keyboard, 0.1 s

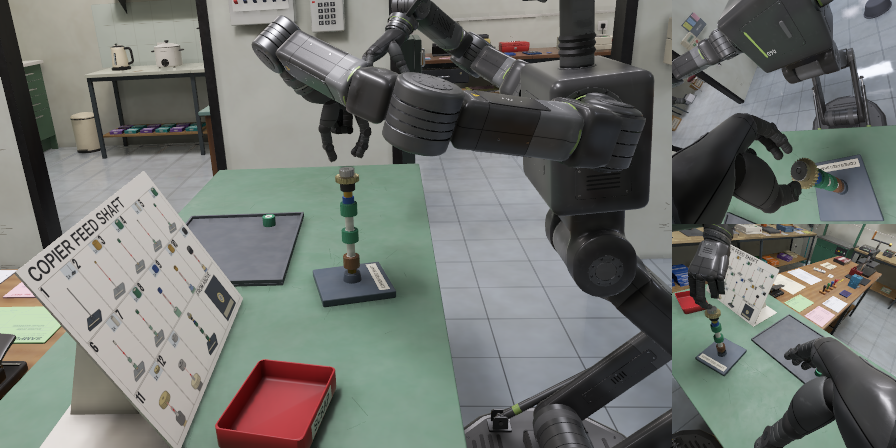R 105 202 1389, 13 91 -40, -95 0 -32, 96, tips 15 -12 123, 21 106 124, 4 106 125, -13 107 122, -28 104 102. L 2 267 1075, 0 100 -1, -88 0 -48, 35, tips 15 -22 124, 23 -72 125, 6 -72 125, -10 -40 66, -21 -39 59. Base. Camera 540, -2 35 94, 100 6 0

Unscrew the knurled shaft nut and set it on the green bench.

L> q8 x1
